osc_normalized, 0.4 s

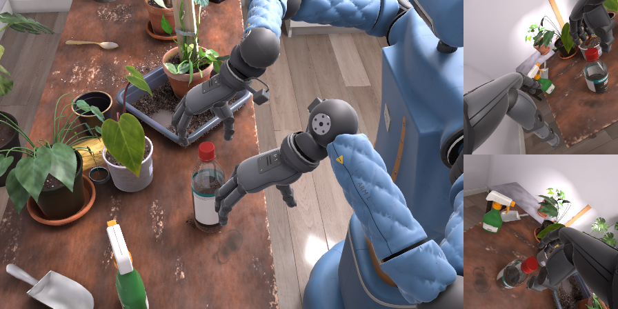R 588 79 274, 0 0 -100, 100 0 0, 70, tips 17 3 124, 28 90 125, 6 90 125, -16 89 121. L 501 275 294, 0 0 -100, -100 0 0, 96, tips 17 13 122, 29 -106 123, 6 -107 125, -18 -107 121. Camera 571 849 997, -3 -70 -71, -100 5 -1

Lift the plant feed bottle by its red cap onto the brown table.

[-0.058, -0.322, 0.232, 0.000, 0.000, 0.000, -0.47, 0.000, 0.000, 0.000, 0.000, 0.000, 0.000, 0.000, 0.000, 0.000, 0.000, 0.000, 0.000, 0.000, -0.002, 0.001, 0.000, 0.000, 0.000, -1.00, 0.000, 0.000, 0.000, 0.000, 0.000, 0.000, 0.000, 0.000, 0.000, 0.000, 0.000, 0.000]
